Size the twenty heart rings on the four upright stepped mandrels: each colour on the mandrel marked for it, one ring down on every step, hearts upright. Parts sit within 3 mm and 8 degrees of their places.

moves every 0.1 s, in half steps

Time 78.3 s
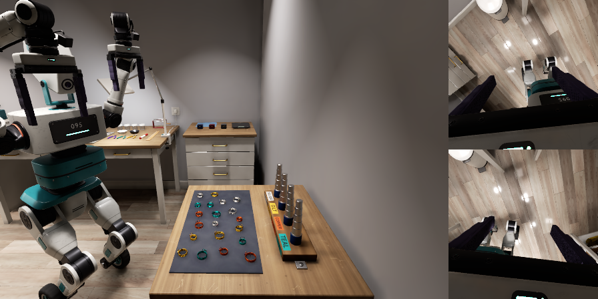C519 R380533411500600500455500411128e310493417 L394518507500600500454500411128e369486568

hold
R500496500 L500496500
R500486500e500486500 L500486500e500486500
R500474500e500470500 L500474500e500470502
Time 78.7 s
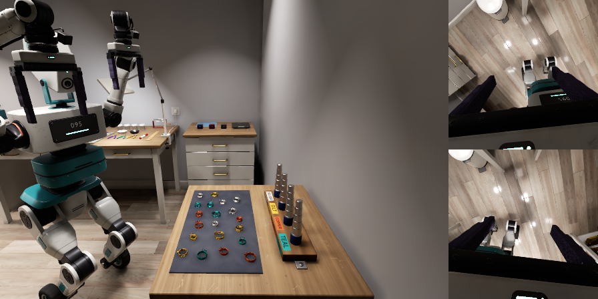C519 R380530411500600500455500411128e310492417 L394515507500600500454500411128e369485567

R500462500e500460500 L500462500e500460500
R500452500e502460502 L500452500e499458496
R500448500e505460503 L500448500e497456492
R500456500e502460502 L500456500e499458496
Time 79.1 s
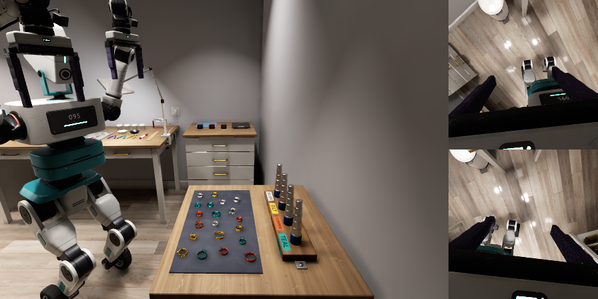C519 R380520411500600500454500411128e311483418 L394505507500600500454500411128e368476567

R500462500e500460500 L498460500e500460500
R500462500e500460500 L500462500e500460502
R500460500e500460500 L500460500e500460500
R500458500e500460500 L500458500e496458499
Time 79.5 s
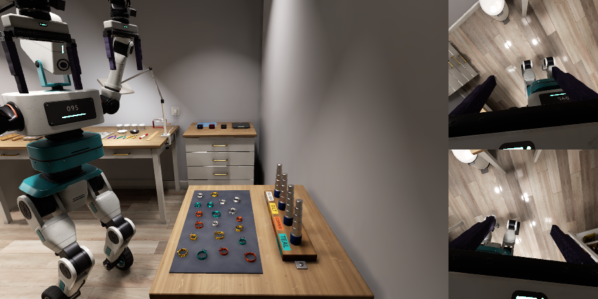C519 R380511411500600500454500411128e311474418 L394496507500600500454500411128e368467567

R500458500e500460500 L500460500e500460500
R500460500e500460500 L500460500e502460502
R500460500e500458500 L500460500e500460500
R500460500e500460500 L500460500e500460500
